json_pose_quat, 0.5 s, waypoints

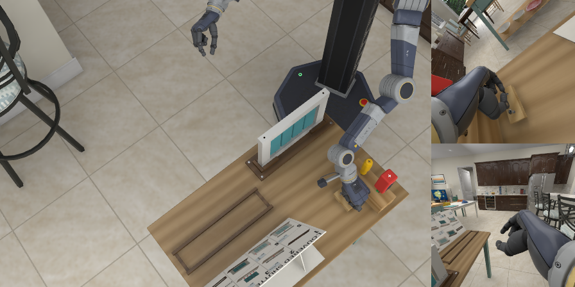R 500 -322 362, 63 46 -63, 78 -45 44, 9, tips 15 30 124, 15 64 125, 6 43 75, -10 40 66, -22 39 60. L 642 336 30, 0 0 -100, -39 -92 0, 0, tips 17 -35 106, 19 -54 108, 6 -44 70, -10 -40 62, -21 -40 56. Base. Camera 1286 308 1779, -32 -27 -91, -51 86 -8
{"right": {"position": [0.500, -0.322, 0.362], "rotation": [0.007, -0.736, -0.523, -0.430], "gripper": 0.009, "thumb": [0.015, 0.030, 0.124], "index": [0.015, 0.064, 0.125], "middle": [0.006, 0.043, 0.075], "ring": [-0.010, 0.040, 0.066], "little": [-0.022, 0.039, 0.060]}, "left": {"position": [0.642, 0.336, 0.030], "rotation": [0.001, -0.980, 0.200, -0.001], "gripper": 0.000, "thumb": [0.017, -0.035, 0.106], "index": [0.019, -0.054, 0.108], "middle": [0.006, -0.044, 0.070], "ring": [-0.010, -0.040, 0.062], "little": [-0.021, -0.040, 0.056]}, "base": [0.000, 0.000, 0.000]}

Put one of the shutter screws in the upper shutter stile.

{"right": {"little": [-0.021, 0.039, 0.060]}, "left": {"position": [0.642, 0.336, 0.037], "thumb": [0.017, -0.039, 0.104], "index": [0.019, -0.052, 0.106], "middle": [0.006, -0.044, 0.067], "ring": [-0.010, -0.041, 0.060], "little": [-0.022, -0.041, 0.053]}}
